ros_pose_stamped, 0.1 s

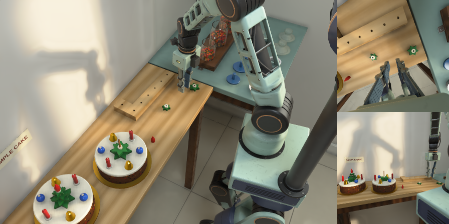R 357 -220 87, 1 1 -100, -37 -93 -2, 24. Camera 130 708 1018, 20 -63 -75, -95 -31 1
pose: {position: {x: 0.3575, y: -0.2202, z: 0.0872}, orientation: {x: -0.982, y: 0.191, z: -0.003, w: 0.007}}
gripper: {position: 0.0237}

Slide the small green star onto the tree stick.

pose: {position: {x: 0.3422, y: -0.2635, z: 0.0685}, orientation: {x: -0.978, y: 0.208, z: -0.001, w: 0.001}}
